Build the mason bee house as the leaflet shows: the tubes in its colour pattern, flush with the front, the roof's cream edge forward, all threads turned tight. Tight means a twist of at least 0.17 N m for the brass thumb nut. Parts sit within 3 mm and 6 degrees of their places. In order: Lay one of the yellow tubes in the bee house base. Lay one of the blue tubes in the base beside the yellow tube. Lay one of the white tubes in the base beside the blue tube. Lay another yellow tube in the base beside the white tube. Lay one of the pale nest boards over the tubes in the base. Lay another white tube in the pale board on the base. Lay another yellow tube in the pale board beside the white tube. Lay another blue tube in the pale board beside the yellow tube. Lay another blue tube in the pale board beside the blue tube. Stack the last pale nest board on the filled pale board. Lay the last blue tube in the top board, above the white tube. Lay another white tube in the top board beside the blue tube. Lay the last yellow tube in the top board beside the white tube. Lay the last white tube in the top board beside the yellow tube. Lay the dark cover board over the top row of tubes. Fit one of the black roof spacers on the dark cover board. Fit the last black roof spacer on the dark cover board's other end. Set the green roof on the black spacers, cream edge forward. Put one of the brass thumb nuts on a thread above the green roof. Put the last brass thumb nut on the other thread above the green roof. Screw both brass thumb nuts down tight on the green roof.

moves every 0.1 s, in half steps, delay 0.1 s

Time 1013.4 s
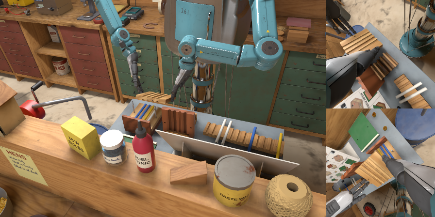C540 R477657485590528466466593486029t555604574i527642599m505653603e428569554 L522669462550582474577444471028t556396574i526357597m504349605e585619452

R439494455533500483500i501496505m498497502e505542481 L432498482510504504500m500488484e447490503
R446496458529500483500i501496504e511550471 L436498485508504503500m500488484
R459496467523498484500e512550476 L447496489508502503500
R478496476515498486500i501495505m500496504e511540484 L463496494m500490484
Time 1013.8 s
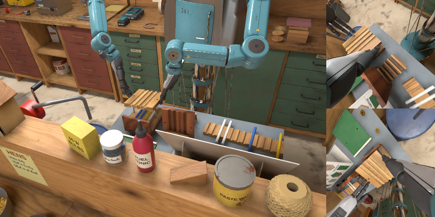C540 R464657477592527471474596508030t555604574i527643597m503653601e430577549 L511669459551583478576444467030t556396574i526357597m504346602e574617453

R494498487m500497503e505528493 L478496500503502507500m500490485
Lm500491486
R511498498499500494500m501497503 Lm501492488
Ri500495506m501497503
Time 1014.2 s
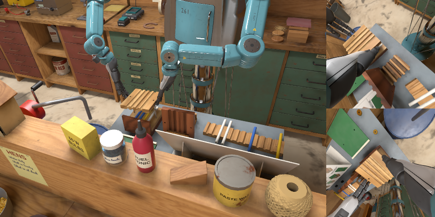C540 R462657476592527472475596512030t555604574i527644596m504654601e431579548 L509669458551583478576445467030t556396574i526357597m504346602e572616453

Lm501493489
Ri500494506m501498503
R511498498i500494506 L493496503m500490484
Rm501498504 Lm499492488
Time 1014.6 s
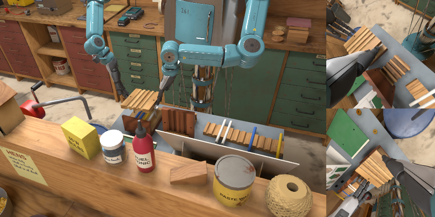C540 R462657476592527472475596512030t555604574i527643597m504654601e431579548 L509669458551583478576445467029t556396574i526357597m505348604e572616453

Rm500495506 Lm499488482
hold
Rm500496504 Lm500488481
R512496492503500494500i500495506m500495505 L492500499507504505500m500490484
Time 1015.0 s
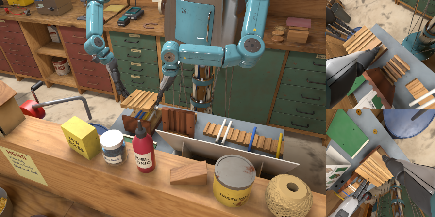C540 R462657476592527472475596512030t555604574i527643597m504654602e431579548 L509669458551583478576445467030t556396574i526357597m504346602e573616453

R513496486511502494500e511516486 L491502494515504505500m500490484
R513496482515504492500e514522480 L491504490520504503500m500491484
R513498484515504492500e516518478 L491504490520506503500m500492487
R512498490510502491500i500495505m501495505e511518486 L491500494515504505500m500493487
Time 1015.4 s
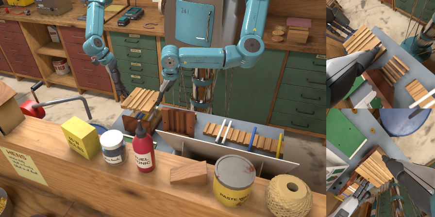C540 R462657474591530473476594523030t555604574i527643597m504653602e433581544 L509671456551585486575448459030t556396574i526357597m504346602e572616453

Re505512495 Lm500493486
R511500498499500494500m501496505 Lm500493486
Rm501496505 Lm500490481
R511498496 Lm501489482
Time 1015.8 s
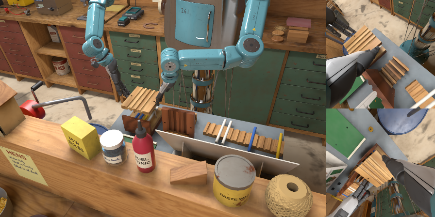C540 R462657473592530473477594526030t555604574i527643597m504653602e434582543 L509671455551585488575449457029t556396574i526357597m504349601e571616453

hold
Rm502495505 Lm501490486
Lm501490487
Lm501490488
hold
Lm501490489
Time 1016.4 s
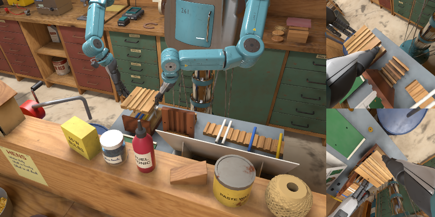C540 R462657473591531474476594526030t555604574i527644596m504654601e434582543 L509671455551585488575449457029t556396574i526357597m504347599e572616453

R515500496i500494506 L495502507503500507500
R517504495497496495500 L498508510503498507500m500490489
R517508495i499494506m501495506e503524496 L498512510503498507500
R515512494499498496500i499494507e502528500 L494512509m500491489
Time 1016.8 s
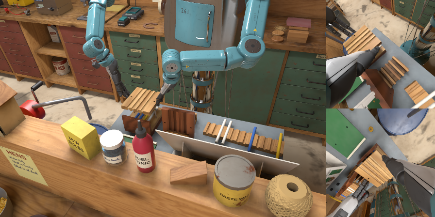C540 R463658473592531475475593525030t555604574i527643597m504654602e435583542 L510673456550586489576450458030t556396574i526357597m504347601e573618454

R511514496e502526502 L493512507501500506500
R511514498e502524500 L491510505
L493506505
R512502498i500495506
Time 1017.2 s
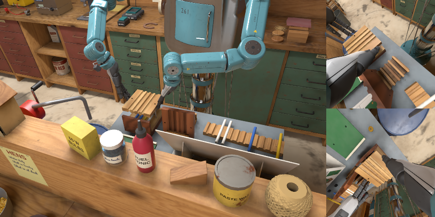C540 R463661473592532476474593526030t555604574i526643597m504653602e435586542 L510676456550586489577451459030t556396574i526357597m504347602e574619454

hold
Ri500496505m502496504 Lm501491488
R511500496i500495505
R511508496 L491506505
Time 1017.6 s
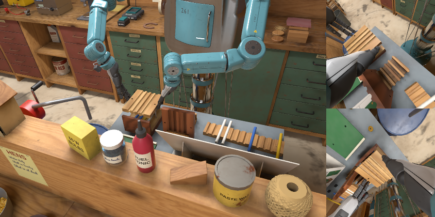C540 R463661473591532475474593526030t555604574i527644597m504653602e435587542 L510676456550586489577451459030t556396574i526357597m504346602e574619454

R512520498e504534503 L491520505
R512526498i500496504m501495505e505538505 L493524505m501492488
R511524498i500494505e506536503 L493522505
R511514496 L493512505m501493489
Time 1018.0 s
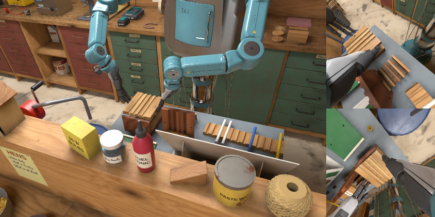C540 R463666473592532476474593526030t555604574i527644596m505653602e436592543 L510681456549586489577451459030t556396574i526357597m505347603e573620455

Ri499494506 Lm500494492
Ri499493507 Lm500491486
Lm500494491
Lm500490485
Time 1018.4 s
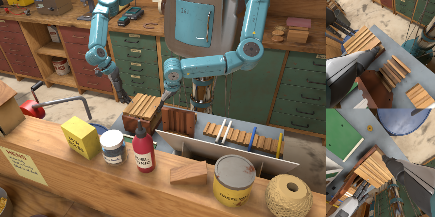C540 R463667473592532476474593526029t555604574i527643597m504653602e436593543 L510682457549586489577451459030t556396574i526357597m505347603e573621456

R513498496 L494498501
R513498496m501496505 Lm500490484
Ri500494507e501516504 Lm500493490
Lm500490484
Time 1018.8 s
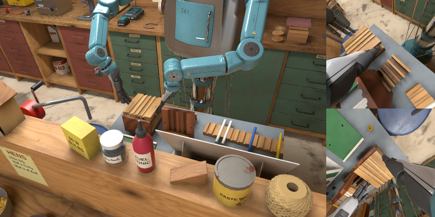C540 R463666473592532476474593526029t555604574i526643597m504653602e436594543 L510682456550586489576451459030t556396574i526357597m505347603e573621456

L493496505m500494489
Ri500495506m501496504
R511498498 Lm500492486
R511498498i500496505 L493496503m500488482
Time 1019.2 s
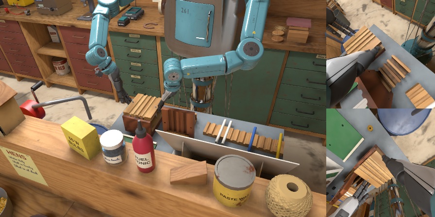C540 R463667473592532475474593526029t555604574i527643597m505653602e436594543 L510682456550586489577451459028t556396574i526357597m505349603e573621456

Ri500496504 Lm500486479
Ri500496504 Lm500486479
R513500496 L491498505m500489486
Ri500495506 L489498504
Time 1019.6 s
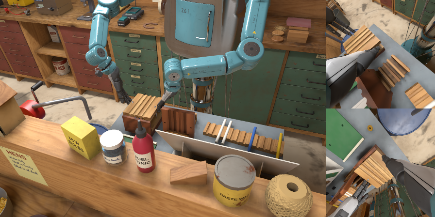C540 R463667473591532475474593526030t555604574i527644596m505654601e436594543 L510682456550586489576450459030t556396574i526357597m505346599e573621456

R511500496i500494506
Lm500490488
R511498498i500495505
Ri500494506 Lm500491488
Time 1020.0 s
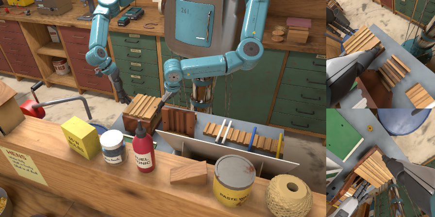C540 R463667473592532476474593526030t555604574i527644596m505654601e436594543 L510682456550586489576450459030t556396574i526357597m504346601e573621456

Ri500494507
Rm500495506
hold
Lm500491488
